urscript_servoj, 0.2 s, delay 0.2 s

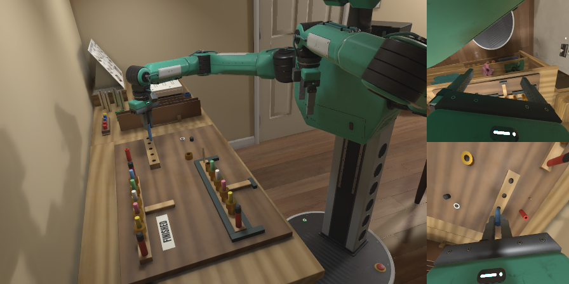R joints 78 72 -70 89 -94 97 -86, 573 -543 159, 1 0 -100, 98 21 1, 13. L joints 113 8 -76 129 119 -88 82, 247 -38 294, -1 0 -100, 67 74 -1, 110. Torso joints 621. Base. Camera 1006 483 678, -51 -70 -50, -78 62 -8
servoj([1.3645, 1.2586, -1.2304, 1.5603, -1.6435, 1.6988, -1.4927]) # right
rq_move(225) # right
servoj([1.9775, 0.1332, -1.3217, 2.2449, 2.0740, -1.5360, 1.4240]) # left
rq_move(0) # left
set_torso([0.621])
set_base([0.000, 0.000, 0.0000])

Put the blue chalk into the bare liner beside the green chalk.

servoj([1.3838, 1.2240, -1.1967, 1.7985, -1.5936, 1.7710, -1.5113]) # right
rq_move(232) # right
